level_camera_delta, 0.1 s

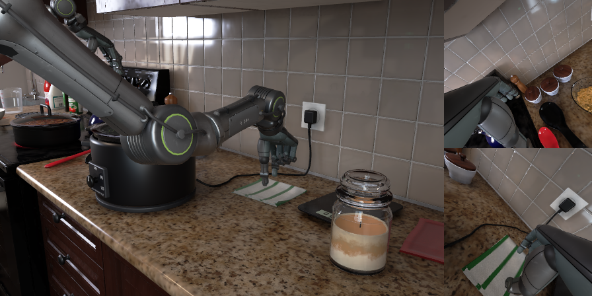R 135 353 1022, -1 100 0, 45 0 89, 38, tips 18 17 148, 18 94 149, 7 52 88, -12 48 79, -26 47 71. L -431 97 1428, 0 100 0, -74 0 -68, 114, tips 18 13 147, 25 -124 148, 5 -124 149, -15 -125 145, -33 -123 122. Camera 403, 0 26 97, 100 0 0

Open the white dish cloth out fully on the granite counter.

R500501500500500500501t500500500i500500500m500500500r500500500l500500500 L500500500500500500500
